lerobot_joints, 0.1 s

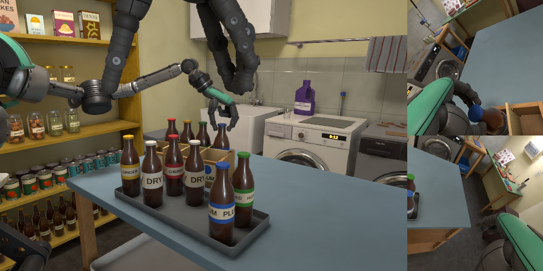R joints 122 83 -81 124 -91 90 -139, 399 -300 356, 0 0 -100, 100 0 0, 96, tips 15 -12 123, 21 106 124, 4 106 125, -13 107 122, -28 104 102. L joints 66 42 -42 77 59 -73 5, 641 271 175, 1 0 -100, -96 28 -1, 28, tips 15 -26 124, 23 -69 125, 6 -69 125, -10 -40 66, -21 -39 60. Torso joints 303. Base. Camera 359 -559 368, 25 94 -25, 97 -25 1
{"right_j1.pos": 121.7, "right_j2.pos": 83.3, "right_j3.pos": -81.1, "right_j4.pos": 124.4, "right_j5.pos": -91.0, "right_j6.pos": 90.5, "right_j7.pos": -138.9, "right_grip.pos": 100, "right_thumb_x.pos": 15.0, "right_thumb_y.pos": -12.0, "right_thumb_z.pos": 123.1, "right_index_x.pos": 21.1, "right_index_y.pos": 105.6, "right_index_z.pos": 124.2, "right_middle_x.pos": 4.0, "right_middle_y.pos": 106.3, "right_middle_z.pos": 125.3, "right_ring_x.pos": -12.5, "right_ring_y.pos": 106.7, "right_ring_z.pos": 121.6, "right_little_x.pos": -28.1, "right_little_y.pos": 104.4, "right_little_z.pos": 102.2, "left_j1.pos": 65.9, "left_j2.pos": 42.1, "left_j3.pos": -42.1, "left_j4.pos": 77.0, "left_j5.pos": 59.0, "left_j6.pos": -73.5, "left_j7.pos": 4.7, "left_grip.pos": 29, "left_thumb_x.pos": 15.0, "left_thumb_y.pos": -26.0, "left_thumb_z.pos": 124.5, "left_index_x.pos": 23.2, "left_index_y.pos": -68.5, "left_index_z.pos": 125.2, "left_middle_x.pos": 6.3, "left_middle_y.pos": -69.0, "left_middle_z.pos": 125.4, "left_ring_x.pos": -9.6, "left_ring_y.pos": -40.4, "left_ring_z.pos": 65.7, "left_little_x.pos": -21.3, "left_little_y.pos": -38.9, "left_little_z.pos": 59.7, "t1.pos": 303.5, "forward.pos": 0.0, "left.pos": 0.0, "turn_left.pos": 0.0}

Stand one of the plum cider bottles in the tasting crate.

{"right_j1.pos": 121.7, "right_j2.pos": 83.3, "right_j3.pos": -81.1, "right_j4.pos": 124.4, "right_j5.pos": -91.0, "right_j6.pos": 90.5, "right_j7.pos": -138.9, "right_grip.pos": 100, "right_thumb_x.pos": 14.9, "right_thumb_y.pos": -12.0, "right_thumb_z.pos": 123.1, "right_index_x.pos": 21.1, "right_index_y.pos": 105.6, "right_index_z.pos": 124.2, "right_middle_x.pos": 3.9, "right_middle_y.pos": 106.3, "right_middle_z.pos": 125.3, "right_ring_x.pos": -12.6, "right_ring_y.pos": 106.7, "right_ring_z.pos": 121.6, "right_little_x.pos": -28.2, "right_little_y.pos": 104.3, "right_little_z.pos": 102.2, "left_j1.pos": 65.9, "left_j2.pos": 42.1, "left_j3.pos": -42.1, "left_j4.pos": 77.0, "left_j5.pos": 59.0, "left_j6.pos": -73.5, "left_j7.pos": 4.7, "left_grip.pos": 21, "left_thumb_x.pos": 15.0, "left_thumb_y.pos": -30.7, "left_thumb_z.pos": 124.4, "left_index_x.pos": 23.2, "left_index_y.pos": -64.1, "left_index_z.pos": 125.2, "left_middle_x.pos": 6.3, "left_middle_y.pos": -64.0, "left_middle_z.pos": 125.3, "left_ring_x.pos": -9.6, "left_ring_y.pos": -40.3, "left_ring_z.pos": 65.2, "left_little_x.pos": -21.1, "left_little_y.pos": -39.0, "left_little_z.pos": 59.1, "t1.pos": 303.5, "forward.pos": 0.1, "left.pos": 0.1, "turn_left.pos": 0.0}
